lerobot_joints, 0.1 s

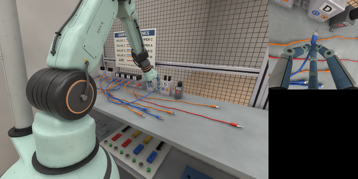R joints -12 25 108 128 -26 -21, 554 42 86, 43 -23 -87, -23 -96 14, 2, tips 0 -16 147, 7 1 149, -3 2 148. Torso joints 286. Base. Camera -149 -323 366, 74 58 -34, 61 -79 -2
{"j1.pos": -12.3, "j2.pos": 25.3, "j3.pos": 108.4, "j4.pos": 127.9, "j5.pos": -25.5, "j6.pos": -21.3, "grip.pos": 1, "thumb_x.pos": 0.0, "thumb_y.pos": -15.7, "thumb_z.pos": 147.1, "index_x.pos": 7.2, "index_y.pos": 1.0, "index_z.pos": 149.5, "middle_x.pos": -2.8, "middle_y.pos": 2.0, "middle_z.pos": 147.5, "t1.pos": 286.3, "forward.pos": 0.0, "left.pos": 0.0, "turn_left.pos": 0.0}

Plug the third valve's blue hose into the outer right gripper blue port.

{"j1.pos": -12.1, "j2.pos": 28.5, "j3.pos": 106.1, "j4.pos": 124.1, "j5.pos": -23.4, "j6.pos": -20.9, "grip.pos": 8, "thumb_x.pos": 0.0, "thumb_y.pos": 0.3, "thumb_z.pos": 139.1, "index_x.pos": -17.8, "index_y.pos": -11.0, "index_z.pos": 131.5, "middle_x.pos": 17.2, "middle_y.pos": -10.0, "middle_z.pos": 132.5, "t1.pos": 286.3, "forward.pos": -0.1, "left.pos": 0.1, "turn_left.pos": 0.0}
